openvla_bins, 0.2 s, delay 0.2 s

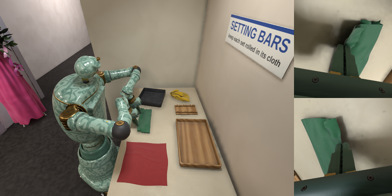R -72 190 1060, 46 75 48, -89 34 31, 2. L -57 112 1170, 46 74 49, 89 -35 -30, 2. Base. Camera 786, -5 -82 -57

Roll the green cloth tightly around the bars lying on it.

125 128 129 128 128 128 7 125 128 128 128 128 128 7 128 128 128
